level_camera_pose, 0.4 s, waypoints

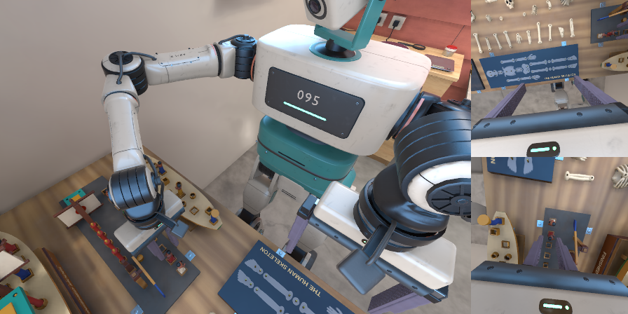R -157 561 220, 1 100 1, -63 2 -77, 34. L 163 377 112, 0 100 0, -78 0 63, 128. Base. Camera 644, 2 72 69, 100 -3 0
R461640305501600501437502423034 L541594278500600500422500563128 B500500500

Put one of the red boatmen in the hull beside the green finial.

R459642304500600500437500423034
